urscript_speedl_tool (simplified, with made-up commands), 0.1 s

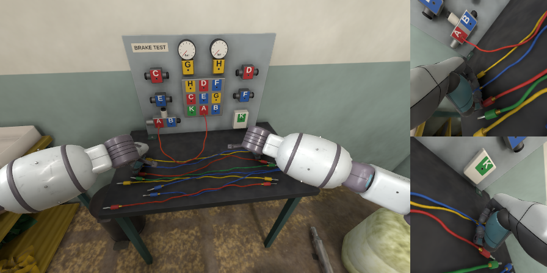R 258 555 578, 32 94 9, 27 -18 95, 1, tips 24 45 132, 26 77 134, 9 55 93. L -292 555 494, -28 96 6, 0 6 -100, 0, tips 24 -42 133, 27 -71 135, 9 -54 92. Base. Head -3 38. Camera 557, 0 62 79, 100 0 0

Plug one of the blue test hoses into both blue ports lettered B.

right: speedl(in_tool([-0.006, -0.001, -0.006, 0.00, 0.00, 0.00]), a=5)
right: rq_move(255)
right: set_thumb([-0.006, 0.013, 0.005])
right: set_index([0.000, 0.000, 0.000])
right: set_middle([0.000, 0.000, 0.000])
left: speedl(in_tool([0.002, 0.005, -0.003, 0.00, 0.00, 0.00]), a=5)
left: rq_move(254)
left: set_thumb([0.010, -0.020, -0.017])
left: set_index([0.010, 0.010, -0.016])
left: set_middle([0.000, 0.000, 0.000])
set_base([0.000, 0.000, 0.00])
set_head([0.00, 0.00])
